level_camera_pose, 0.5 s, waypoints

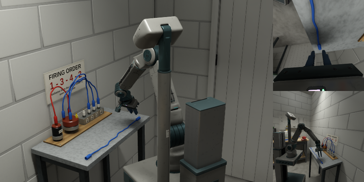R -32 772 1812, 29 82 50, -84 -3 54, 25. Base. Camera 850, -1 33 94, 100 2 0
R492693703529582550416497554025 B500500500

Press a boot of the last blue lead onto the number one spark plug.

R495694705531579553413501550025
